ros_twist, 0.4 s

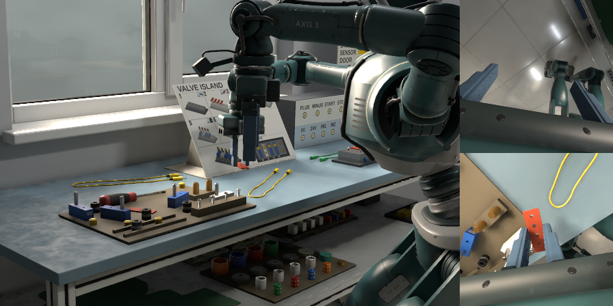R 400 -211 102, 1 0 -100, -92 -39 -1, 21. L 348 370 259, 0 0 -100, 0 -100 0, 110. Base. Camera 300 1456 475, 7 -98 -21, -100 -8 1

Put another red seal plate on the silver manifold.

right_twist: {linear: {x: -0.163, y: -0.244, z: -0.001}, angular: {x: 0.01, y: 0.01, z: -0.97}}
right_gripper: {position: 0.000}
left_twist: {linear: {x: 0.000, y: 0.000, z: 0.000}, angular: {x: 0.00, y: 0.00, z: 0.00}}
left_gripper: {position: 0.110}
cmd_vel: {linear: {x: 0.000, y: 0.000}, angular: {z: 0.000}}
